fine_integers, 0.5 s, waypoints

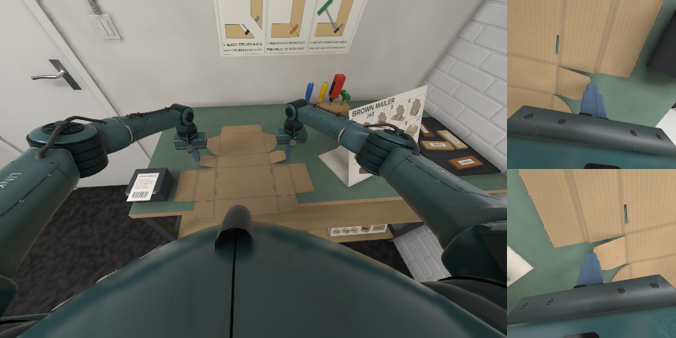R 603 -194 55, 0 -1 -100, 0 100 -1, 0. L 602 194 56, -1 1 -100, -1 100 1, 0. Base. Head -4 51. Camera 104 -6 586, 62 -5 -78, -8 -100 0
60313,-19443,5513,11,-31389,195,0,60208,19370,5573,133,-31335,-217,0,0,0,0,-783,8985

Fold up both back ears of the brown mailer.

60274,-19942,2513,-82,-31438,198,0,60247,19868,2073,108,-31414,-161,15,-32,-41,1,-815,8896
